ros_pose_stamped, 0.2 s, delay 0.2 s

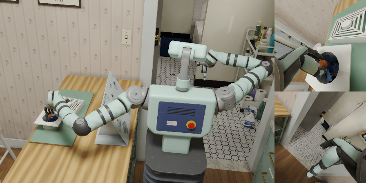R 444 -175 272, 0 0 -100, 100 0 0, 81, tips 13 -10 103, 18 89 104, 3 90 105. L 136 734 87, -1 -1 -100, -67 -74 1, 20, tips 12 -24 104, 21 -56 105, 5 -57 104. Base. Camera -1337 172 1207, 85 3 -52, 7 -100 5
right_pose: {position: {x: 0.4437, y: -0.1749, z: 0.2720}, orientation: {x: -0.707, y: -0.707, z: 0.001, w: 0.001}}
right_gripper: {position: 0.0806}
right_thumb: {thumb_x: 0.0126, thumb_y: -0.0104, thumb_z: 0.1033}
right_index: {index_x: 0.0178, index_y: 0.0890, index_z: 0.1043}
right_middle: {middle_x: 0.0034, middle_y: 0.0896, middle_z: 0.1053}
left_pose: {position: {x: 0.1361, y: 0.7344, z: 0.0872}, orientation: {x: 0.934, y: -0.358, z: -0.004, w: 0.005}}
left_gripper: {position: 0.0197}
left_thumb: {thumb_x: 0.0122, thumb_y: -0.0242, thumb_z: 0.1038}
left_index: {index_x: 0.0206, index_y: -0.0563, index_z: 0.1052}
left_middle: {middle_x: 0.0050, middle_y: -0.0567, middle_z: 0.1043}
base: {forward: 0.0000, left: 0.0000, turn_left: 0.000}

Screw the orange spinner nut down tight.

right_pose: {position: {x: 0.4440, y: -0.1748, z: 0.2720}, orientation: {x: -0.707, y: -0.707, z: 0.001, w: 0.002}}
right_thumb: {thumb_x: 0.0126, thumb_y: -0.0103, thumb_z: 0.1033}
left_pose: {position: {x: 0.1367, y: 0.7346, z: 0.0855}, orientation: {x: 0.716, y: -0.698, z: 0.001, w: 0.000}}
left_gripper: {position: 0.0052}
left_thumb: {thumb_x: 0.0138, thumb_y: -0.0357, thumb_z: 0.1009}
left_index: {index_x: 0.0197, index_y: -0.0507, index_z: 0.1040}
left_middle: {middle_x: 0.0051, middle_y: -0.0506, middle_z: 0.1026}
base: {forward: 0.0000, left: -0.0001, turn_left: 0.000}
